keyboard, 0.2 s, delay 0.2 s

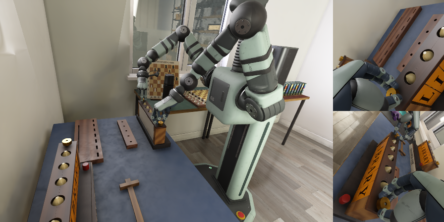R -94 336 880, 0 100 0, 8 0 -100, 13, tips 6 27 103, 20 49 104, 4 54 105, -9 36 47. L 8 334 631, 0 100 0, 96 0 28, 11, tips 13 -27 103, 20 -48 104, 5 -54 105, -9 -37 47. Base. Camera 463, 4 41 91, 99 -10 0

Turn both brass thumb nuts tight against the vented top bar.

R> z2 thumb -4 -8 1 index 1 3 1 middle 0 5 1 L> z2 thumb 2 6 1 index 0 -1 1 middle 0 -5 1
